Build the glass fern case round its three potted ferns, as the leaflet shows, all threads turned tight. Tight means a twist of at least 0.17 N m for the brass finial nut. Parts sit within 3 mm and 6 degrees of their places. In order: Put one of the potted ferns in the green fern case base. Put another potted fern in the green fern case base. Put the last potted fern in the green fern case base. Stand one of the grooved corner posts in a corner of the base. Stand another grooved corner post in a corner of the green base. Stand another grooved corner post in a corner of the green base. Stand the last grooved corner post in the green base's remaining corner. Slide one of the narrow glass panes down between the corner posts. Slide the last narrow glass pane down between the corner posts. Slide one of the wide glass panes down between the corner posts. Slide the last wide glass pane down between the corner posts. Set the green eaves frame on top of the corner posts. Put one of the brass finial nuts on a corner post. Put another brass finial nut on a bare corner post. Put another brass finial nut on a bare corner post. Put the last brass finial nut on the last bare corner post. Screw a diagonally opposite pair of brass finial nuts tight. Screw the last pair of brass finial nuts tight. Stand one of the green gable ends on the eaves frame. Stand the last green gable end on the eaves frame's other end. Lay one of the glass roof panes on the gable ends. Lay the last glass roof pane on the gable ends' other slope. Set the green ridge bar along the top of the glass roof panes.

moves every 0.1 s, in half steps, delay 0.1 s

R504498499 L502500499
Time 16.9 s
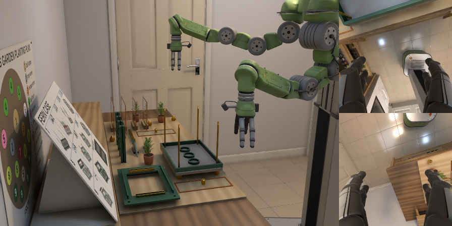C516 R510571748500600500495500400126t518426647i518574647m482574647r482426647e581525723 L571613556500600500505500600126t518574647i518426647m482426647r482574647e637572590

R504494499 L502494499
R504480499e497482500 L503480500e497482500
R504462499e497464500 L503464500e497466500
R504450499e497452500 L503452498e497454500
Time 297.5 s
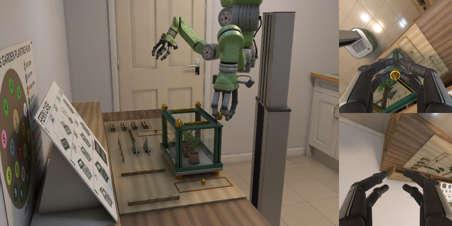C516 R482558770449577460562500421032t518476646i518525647m482524647r482476647e563550751 L545582525496600503448500415016t518519645i518487644m482482646r482518646e571544593

L498502501497500495500t500479489i500527484m500534481r500466481
L497502500497500495500t500473486i500535477m500541474r500459474
L497502500497500495500t500483490i500523484
Lt500490495i500514492m500534481r500467481
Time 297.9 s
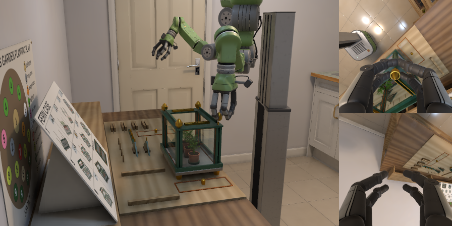C516 R482558770449577460562500421032t518476646i518525647m482524647r482476647e563550751 L545583525500600500448500415000t518508640i518499638m482484645r482516645e570545593

Lt500497498i500506498m500525488r500475488
Lt500503501i500497502m500516494r500484494
Lt500510504i500488505m500506498r500494498
Lt500511504i500484506m500502499r500498499
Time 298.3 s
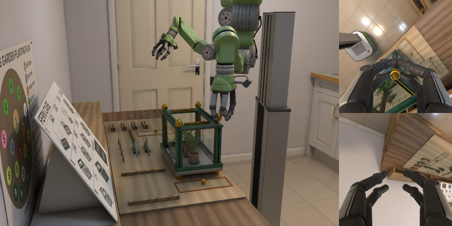C516 R482558770449577460562500421032t518476646i518525647m482524647r482476647e563550751 L545583525500600500448500415002t518513642i518495641m482483646r482517646e570545593

Lt500503502i500495503m500510497r500490497
Lt500486494i500518491m500527487r500473487
Lt500473486i500535477m500540475r500460475
Lt500477487i500530479m500541474r500459474
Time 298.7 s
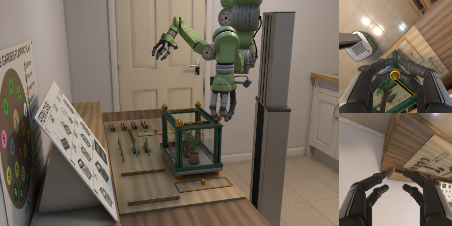C516 R482558770449577460562500421032t518476646i518525647m482524647r482476647e563550751 L545583525500600500448500415000t518509641i518498639m482483645r482516645e570545593

Lt500486492i500519488m500537478r500463477
Lt500493496i500510495m500529485r500471485
Lt500499500i500502500m500521492r500479491
L502498503t500506502i500493504m500511496r500489496
Lt500512505i500484507m500502500r500498500
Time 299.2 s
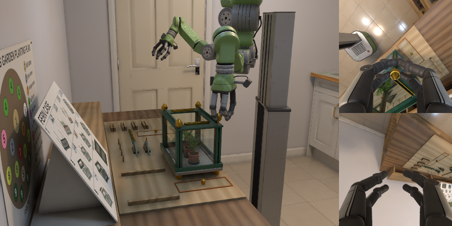C516 R482558770449577461562500421032t518476646i518525647m482524647r482476647e563550751 L545583525500600500448500415000t518511642i518497640m482483646r482516646e570545593

Lt500510503
Lt500495498i500507496m500519492r500481492
Lt500478489i500529482m500535481r500466481
Lt500473486i500536476m500541474r500459474
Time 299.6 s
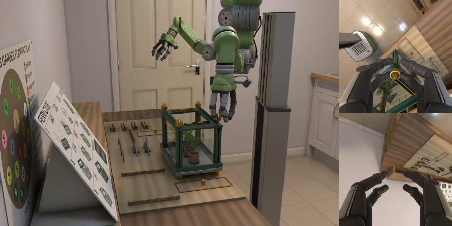C516 R482558770449577460562500421032t518476646i518525647m482524647r482476647e563550751 L545583525500600500448500415000t518509641i518497639m482483646r482516646e570545594

Lt500483490i500522485
Lt500490495i500513493m500533482r500467482
Lt500497498i500504498m500524488r500476488
Lt500503501i500496502m500515494r500485494
Lt500510504i500487506m500505499r500495499
Lt500511504i500485506m500502499r500498499
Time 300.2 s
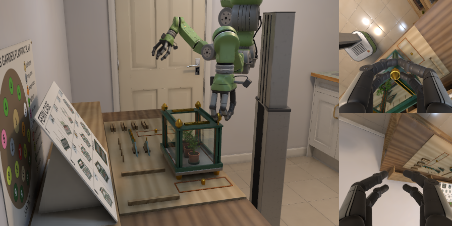C516 R482558770449577460562500421032t518476646i518525647m482524647r482476647e563550751 L545583525500600500448500415003t518513642i518494641m482483646r482517646e570545594

Lt500499500i500501500m500515494r500485494
Lt500482491i500523487m500531483r500468483
Lt500473486i500535477m500541474r500459474
Lt500481490i500525483
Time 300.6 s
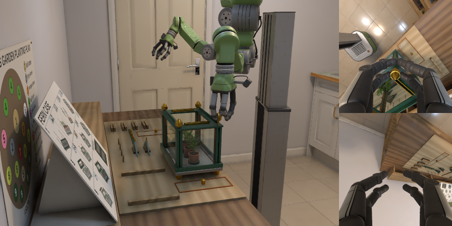C516 R482558770449577460562500421032t518476646i518525647m482524647r482476647e563550751 L545583525500600500448500415000t518509641i518498639m482483645r482516645e570545594

Lt500488494i500516491m500535481r500465480
Lt500495497i500508496m500527487r500473486
Lt500501500i500499501m500518493r500482492
Lt500508503i500490505m500508498r500491498
Lt500512504i500485506m500502500r500498500
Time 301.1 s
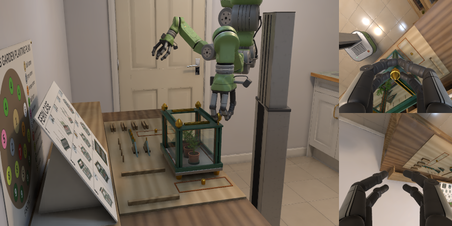C516 R482558770449577460562500421032t518476646i518525647m482524647r482476647e563550751 L545583525500600500448500415000t518510641i518497640m482483645r482517646e570545594

Lt500506503i500491504m500506498r500494498
Lt500489496i500514493m500524489r500476489
Lt500475488i500532480m500538478r500462477
Lt500476486i500532478m500541474r500459473
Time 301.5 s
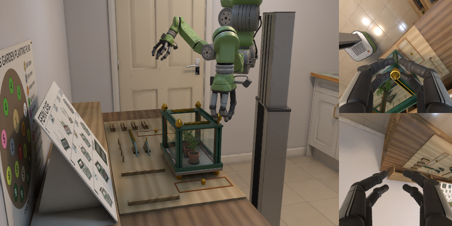C516 R482558770449577460562500421032t518476646i518525647m482524647r482476647e563550751 L545583525500600500448500415000t518510642i518495641m482483646r482517646e570545594

Lt500485491i500521486m500539476r500461476
Lt500491495i500512493m500531483r500469483
Lt500498499i500503499m500523490r500477490
Lt500505502i500494503m500513495r500487495
Lt500511504i500485506m500503499r500497499
Lt500511503i500485506m500502499r500498499
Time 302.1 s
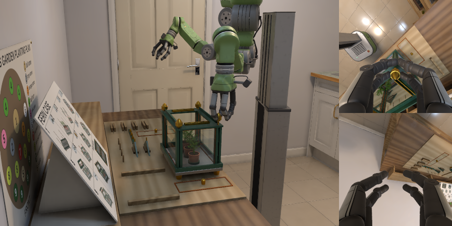C516 R482558770449577460562500421032t518476646i518525647m482524647r482476647e563550751 L545583525500600500448500415000t518512642i518495640m482483646r482517646e570545594

Lt500495498i500505498m500519493r500481493
Lt500479490i500528484m500534481r500466481
Lt500473486i500535477m500541474r500459474
Lt500483490i500523484
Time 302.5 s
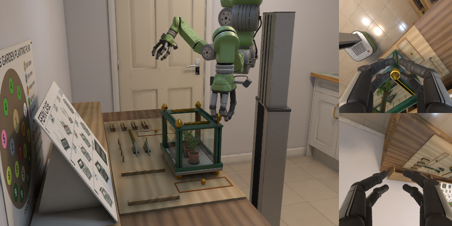C516 R482558770449577460562500421032t518476646i518525647m482524647r482476647e563550751 L545583525500600500448500415000t518508641i518498639m482484645r482516645e570545594

Lt500489494i500515491m500534481r500466481
Lt500496498i500507497m500526488r500474488
Lt500503501i500498501m500517493r500483493
Lt500509503i500489505m500507498r500492498
Lt500512504i500484506m500502499r500498499
Lt500505502i500493503m500508497r500492497
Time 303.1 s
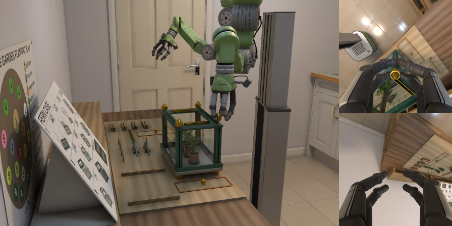C516 R482558770449577460562500421032t518476646i518525647m482524647r482476647e563550751 L545583525500600500448500415007t518515643i518492642m482482646r482517646e570545594

Lt500487495i500516492m500525488r500475488
Lt500474487i500534479m500539477r500461477
Lt500476487i500531479m500541474r500459474
Lt500486492i500520487m500538477r500462477
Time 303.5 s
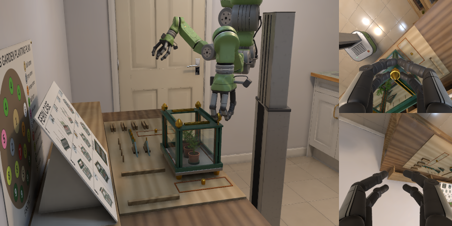C516 R482558770449577460562500421032t518476646i518525647m482524647r482476647e563550751 L545583525500600500448500415000t518508641i518499638m482484645r482516645e570545594

Lt500492496i500511494m500530485r500470484
Lt500499499i500502499m500522491r500478491
Lt500505502i500493504m500512496r500488496
Lt500512504i500484506m500502499r500498499
hold
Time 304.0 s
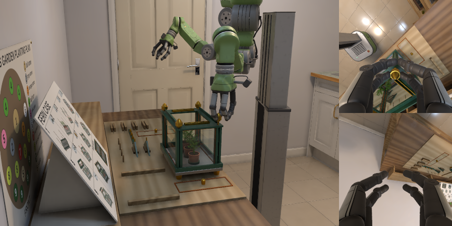C516 R482558770449577460562500421032t518476646i518525647m482524647r482476647e563550751 L545583525500600500448500415001t518512642i518495641m482483646r482517646e570545594

Lt500497499i500503498m500515494r500485494
Lt500480491i500526486m500532484r500469484
Lt500472485i500536476m500541474r500459474
Lt500481490i500525484m500540475
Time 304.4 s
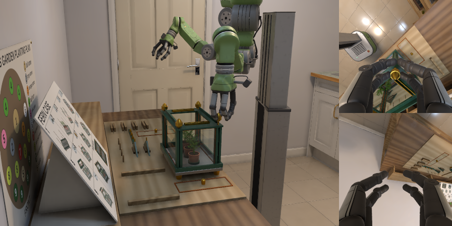C516 R482558770449577460562500421032t518476646i518525647m482524647r482476647e563550751 L545583525500600500448500415000t518508641i518498638m482484645r482516645e570545594

Lt500489495i500515492m500533482r500466482
Lt500496498i500506498m500525488r500475488
Lt500503501i500498502m500516494r500484494
Lt500509503i500489505m500506498r500493498
Lt500511504i500485506m500502500r500498500e501492504
L501498502499500498500t500503501i500495502m500510497r500490497
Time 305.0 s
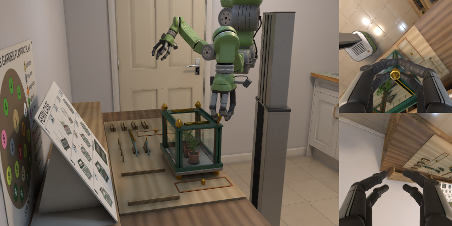C516 R482558770449577460562500421032t518476646i518525647m482524647r482476647e563550751 L545583525500600500448500415001t518512643i518495641m482483646r482517646e570545594

L502498503498500497500t500486494i500518491m500527488r500473487
L502498503495500496500t500473486i500534478m500540475r500460475e499498508
L503502500i500529480m500541474r500459474
L501506502t500486492i500519487m500537477r500463477
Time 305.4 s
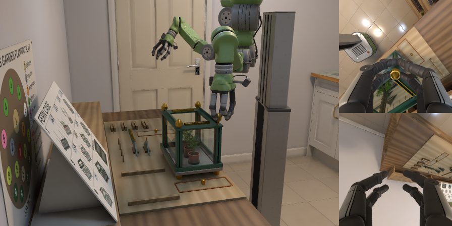C516 R482558770449577461562500421032t518476646i518525647m482524647r482476647e563550751 L545583525503600498448499415000t518508641i518498639m482484645r482516645e569544595

L501510502t500493496i500511494m500529485r500470484
L503512500t500499499i500502499m500521491r500479491
L502508499500506500500t500506502i500493504m500511496r500488496
L500502500500516500500t500512504i500484506m500502499r500498499
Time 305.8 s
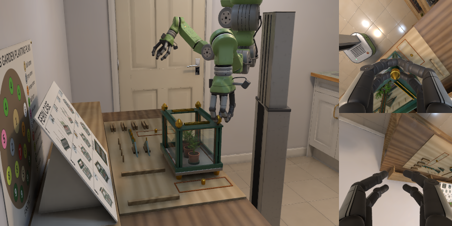C516 R482558770449577460562500421032t518476646i518525647m482524647r482476647e563550751 L545585525503600497447499415000t518510641i518497639m482483645r482516646e569546595

L499502498500528500500t500510504e499498498
L498502497500542500500t500494498i500507497m500519493r500481492
L497500495500552500500t500478489i500529483m500534482r500466481
L495500496500558500500t500473485i500535476m500541474r500459474
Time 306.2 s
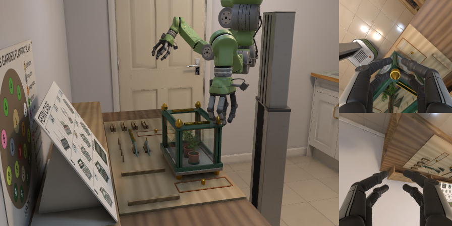C516 R482558770449577460562500421032t518476646i518525647m482524647r482476647e563550751 L544586524502600497428500431006t518513643i518492642m482483645r482517645e569546594

L494498495500562500500t500483490i500523484m500540475
L493498497500564500500t500490495i500514492m500533482r500466482
L493498497498560501500t500497499i500506498m500525489r500475489
L494498499498554501500t500503501i500497502m500516494r500484494
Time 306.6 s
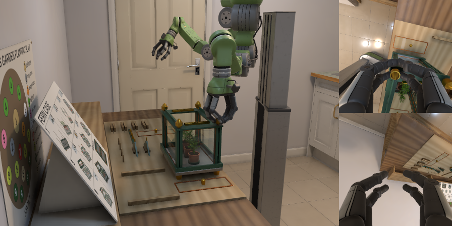C516 R482558770449577460562500421032t518476646i518525647m482524647r482476647e563550751 L542586523501600497404500471000t518508641i518498639m482484645r482516645e568549593

L496498501500540500500t500510503i500488505m500506498r500494498
L499500498500520500500t500511504i500485506m500502500r500498500
Lt500503502i500495503m500510497r500490497
Lt500486494i500518490m500528487r500474487
